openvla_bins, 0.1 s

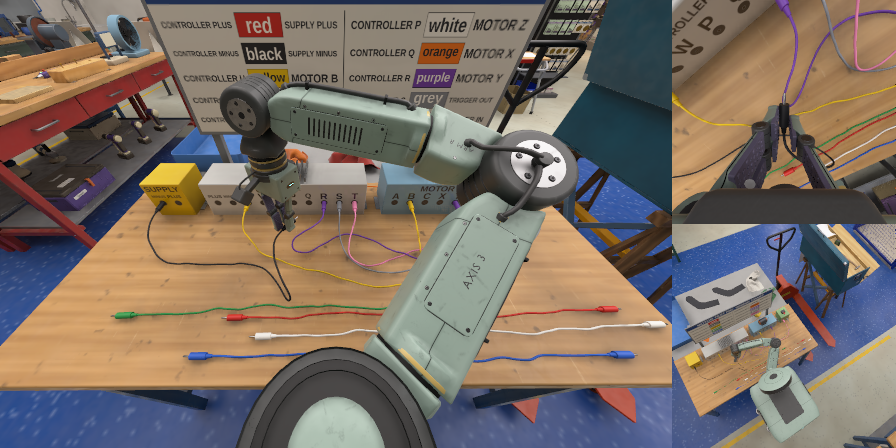R -113 -5 505, 2 68 73, 83 40 -40, 12. Base. Head 0 46. Camera 477, 0 -69 -72

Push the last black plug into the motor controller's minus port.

110 124 132 128 118 119 1 128 128 128 128 128
